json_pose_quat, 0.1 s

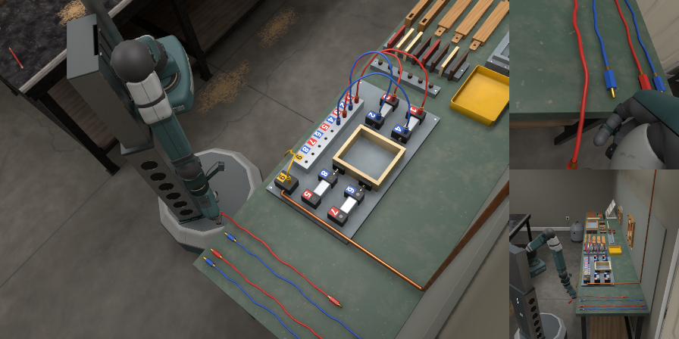R 128 -395 834, 10 32 -94, -7 -94 -32, 18, tips 17 23 106, 17 68 108, 6 44 74. Base. Camera 327 -1014 2100, -3 50 -87, 96 -22 -16
{"arm": {"position": [0.128, -0.395, 0.834], "rotation": [0.163, -0.985, 0.044, -0.044], "gripper": 0.018, "thumb": [0.017, 0.023, 0.106], "index": [0.017, 0.068, 0.108], "middle": [0.006, 0.044, 0.074]}, "base": [0.000, 0.000, 0.000]}

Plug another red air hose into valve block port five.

{"arm": {"position": [0.117, -0.391, 0.824], "rotation": [0.185, -0.974, 0.112, -0.068], "gripper": 0.015, "thumb": [0.017, 0.026, 0.106], "index": [0.017, 0.067, 0.108]}}
